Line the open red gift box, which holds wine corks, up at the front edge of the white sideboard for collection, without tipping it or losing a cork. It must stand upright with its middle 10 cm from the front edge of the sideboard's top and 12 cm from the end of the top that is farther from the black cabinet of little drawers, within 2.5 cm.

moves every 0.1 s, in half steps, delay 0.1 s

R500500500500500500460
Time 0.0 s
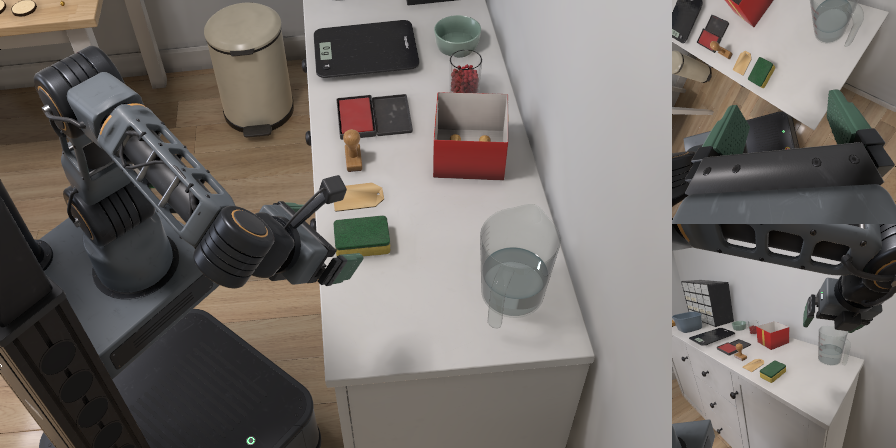C549 R478713427547568556566514427094e401674464

R509502522499506498460
R523504553498518496460
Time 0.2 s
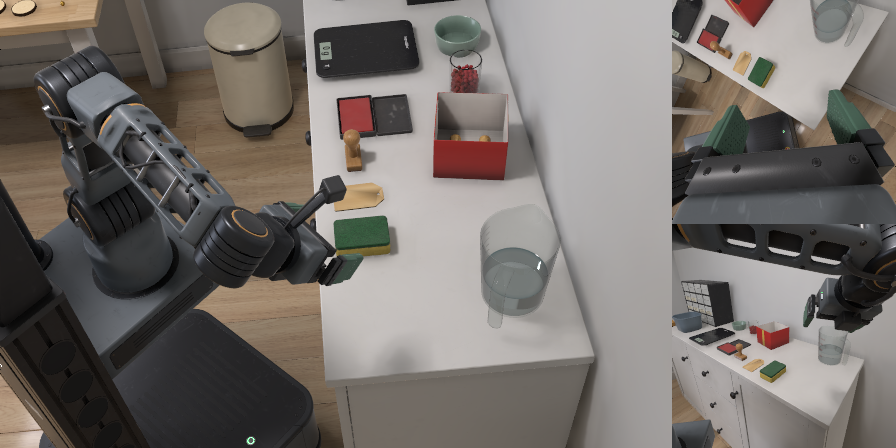C549 R479713427548568556566514426094e401674464

R535506579497526495500
R540508590496528493460
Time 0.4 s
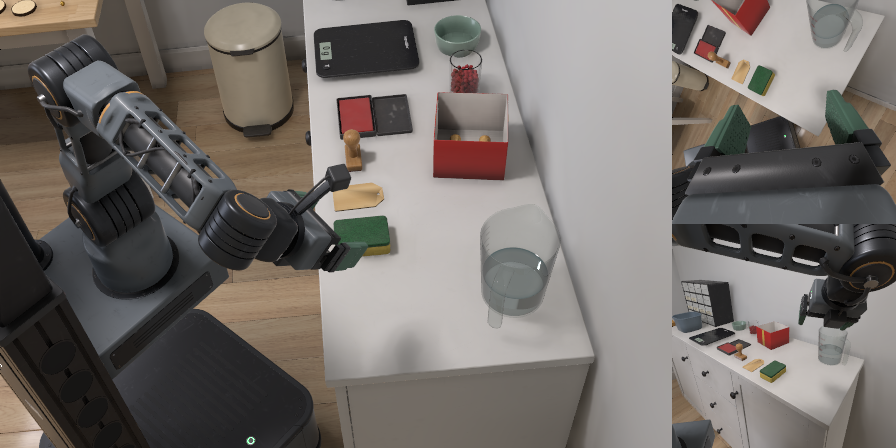C549 R482714434553568551560512421086e398672468

R542510593497528490460
R540510594499526489500
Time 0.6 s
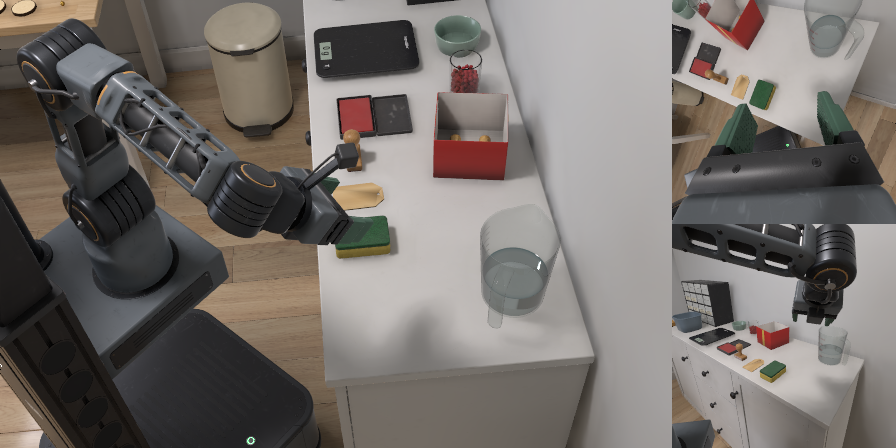C549 R486715444560566544552510415068e394671475

R539510595500524487500
R539510595500524487500
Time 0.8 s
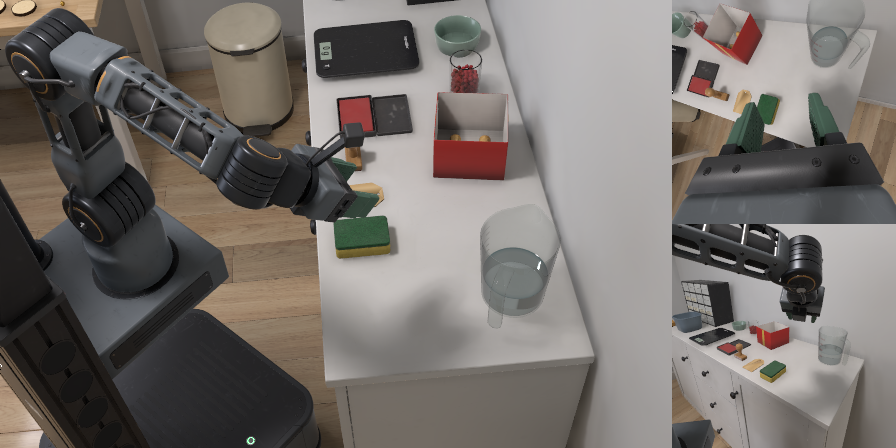C549 R491716455567564538544508410050e389670480

R538510593502524486500
R540512594502522483500
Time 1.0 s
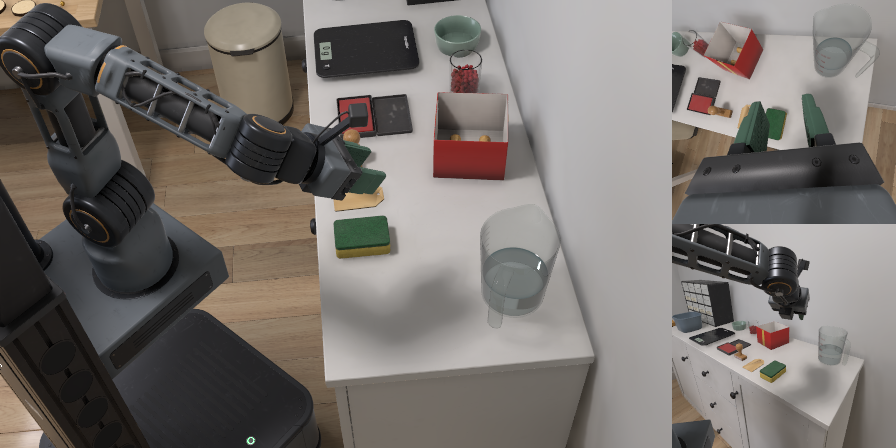C549 R495717465573560532536506407041e384670483

R539514595504520482500
R538514593504520482500
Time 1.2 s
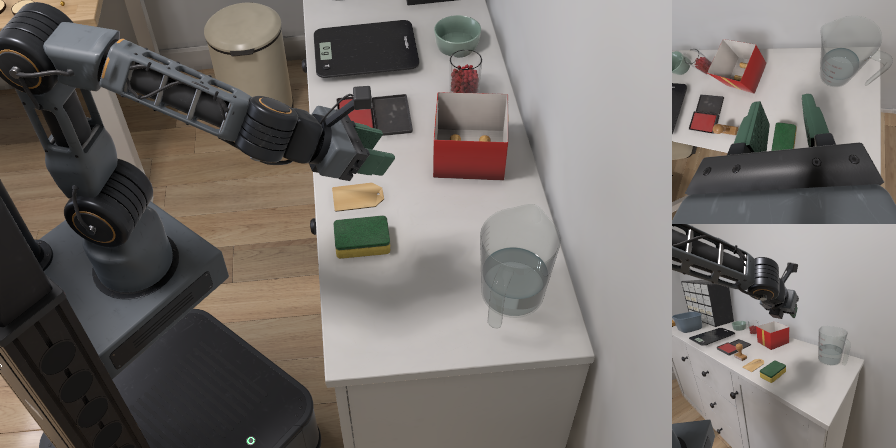C549 R500719475579555527529505404041e382670483

R539516595502520486500
R538516593502520490500
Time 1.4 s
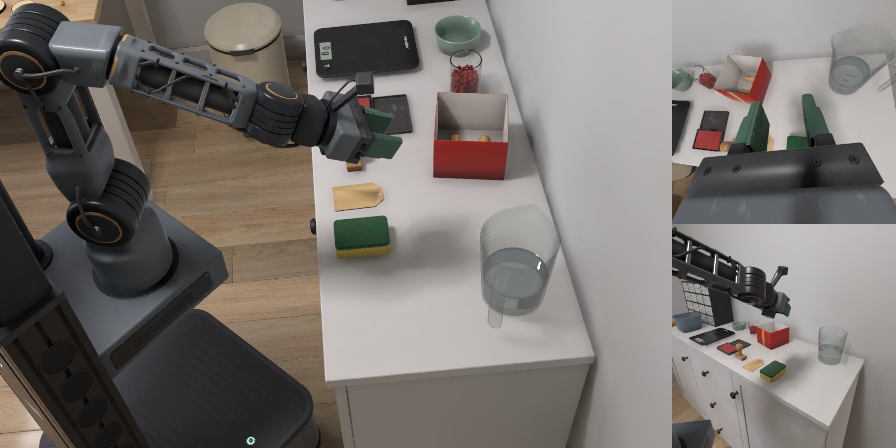C549 R504720485585549521522505402041e381670483

R529514577502516495500
R518510552501510497500
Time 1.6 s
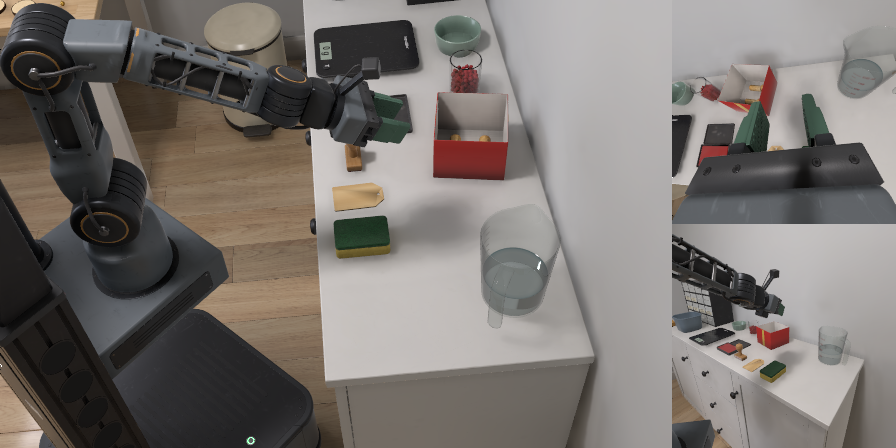C549 R507722495587547515515505401041e384670482

R514504535501506497500
R512504527500506500500
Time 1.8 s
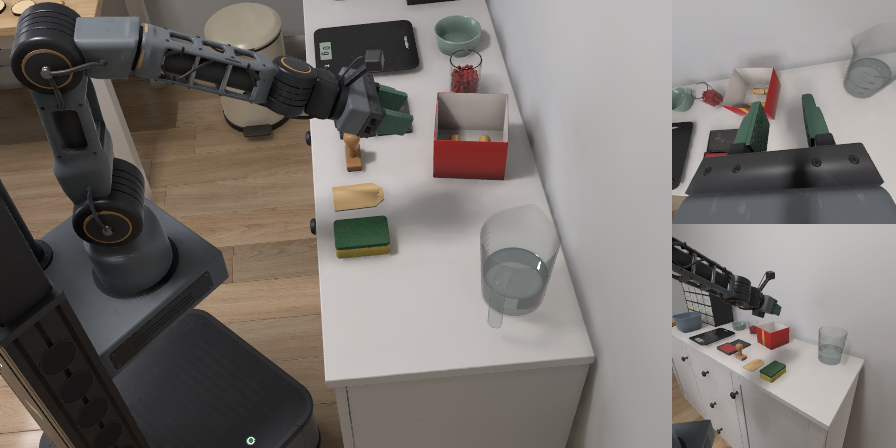C549 R509723500588546512511505401041e387670483

R510506528499506503500
R510506528499506503500
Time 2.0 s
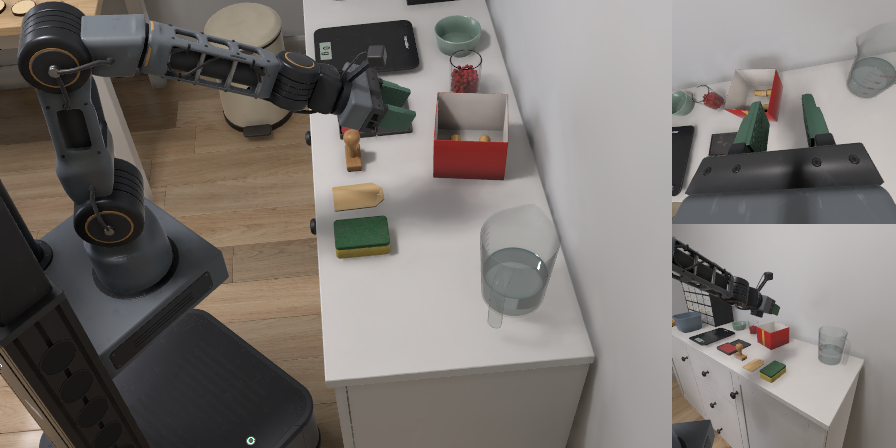C549 R510724503588546510509505401041e389670483

R512506532499506503500
R522512554498510505500
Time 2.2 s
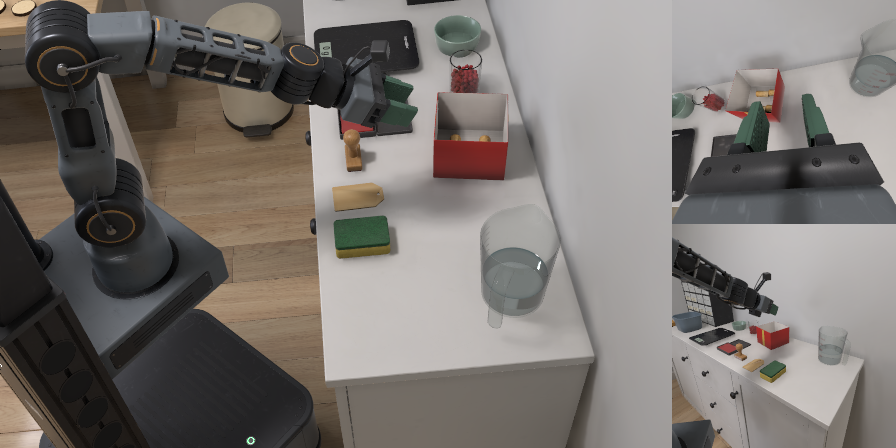C549 R512725506588547508506505400041e391670484

R533520580497514508500
R538528593497514511500
